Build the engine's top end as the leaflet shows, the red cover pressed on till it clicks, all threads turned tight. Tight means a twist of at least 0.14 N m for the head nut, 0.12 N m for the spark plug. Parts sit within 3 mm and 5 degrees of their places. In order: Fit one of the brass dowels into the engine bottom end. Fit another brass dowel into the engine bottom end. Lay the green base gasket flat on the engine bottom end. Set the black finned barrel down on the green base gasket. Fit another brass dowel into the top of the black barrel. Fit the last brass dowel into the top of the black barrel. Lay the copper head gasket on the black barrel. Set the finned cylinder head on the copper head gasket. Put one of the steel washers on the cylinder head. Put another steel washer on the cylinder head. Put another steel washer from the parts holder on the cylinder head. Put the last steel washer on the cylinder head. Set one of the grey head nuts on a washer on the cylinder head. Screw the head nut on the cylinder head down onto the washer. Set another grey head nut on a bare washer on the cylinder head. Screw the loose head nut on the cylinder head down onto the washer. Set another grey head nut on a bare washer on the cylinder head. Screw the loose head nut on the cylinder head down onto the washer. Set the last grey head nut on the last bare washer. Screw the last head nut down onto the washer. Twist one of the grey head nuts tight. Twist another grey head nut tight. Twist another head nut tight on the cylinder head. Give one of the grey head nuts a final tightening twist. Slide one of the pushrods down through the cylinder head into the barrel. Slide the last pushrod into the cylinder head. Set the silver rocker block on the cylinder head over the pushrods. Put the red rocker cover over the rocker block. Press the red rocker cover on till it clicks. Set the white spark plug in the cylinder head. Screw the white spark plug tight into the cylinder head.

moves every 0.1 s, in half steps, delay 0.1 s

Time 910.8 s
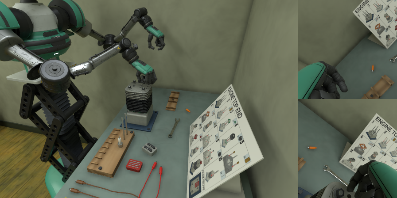C530 R495594448500600499595500469006t518532607i518562607m506543574r490540566l478539559e415558393 L509562502500600500410500544010t518471606i517436608m506457574r490460566l478461559e431562553

R503498510t500500499
R500500516t501501499
R500500522
R505498524t504501499
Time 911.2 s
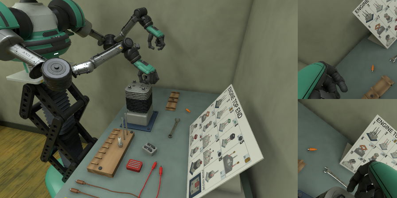C530 R497595449500600499595500469007t515531607i518562607m506543574r490540566l478539559e416558395 L509562502500600500410500544010t518471606i517436608m506457574r490460566l478461559e431562553

R509498525
R514498519t506502498
R515500510
R501500510
